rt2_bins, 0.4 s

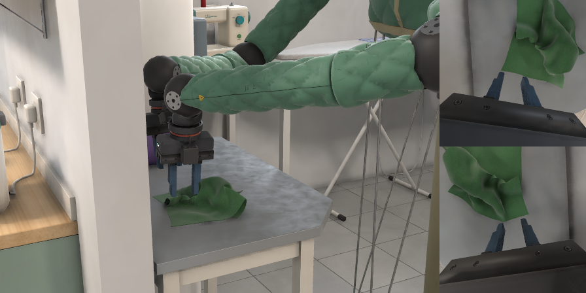R 756 35 82, -2 12 -99, 99 14 0, 35. L 760 216 81, 3 -12 -99, -100 -5 -2, 37. Base. Camera 1019 1442 560, -25 -92 -30, -96 27 -2

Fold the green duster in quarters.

0 143 136 114 124 128 139 173 137 126 113 131 125 120 170 128 128 128
